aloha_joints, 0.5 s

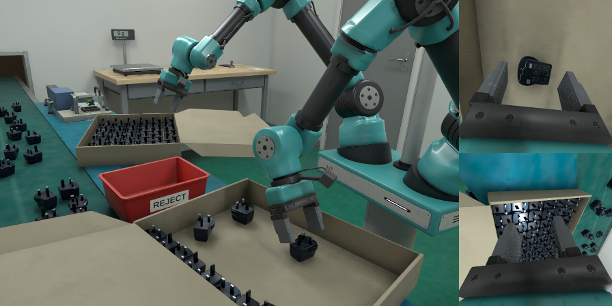R joints 8 26 106 -45 25 111, 663 -420 216, 41 -6 -91, 91 8 41, 50. L joints -13 46 121 -61 56 -11, 545 202 62, -9 49 -86, 98 17 0, 76. Camera 960 710 464, -40 -85 -34, -91 42 3
[-0.234, 0.795, 2.112, -1.058, 0.972, -0.192, 0.81, 0.145, 0.459, 1.856, -0.786, 0.439, 1.941, 0.53]

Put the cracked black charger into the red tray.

[-0.193, 0.840, 2.127, -1.134, 0.936, -0.130, 0.81, 0.145, 0.459, 1.856, -0.785, 0.439, 1.941, 0.53]
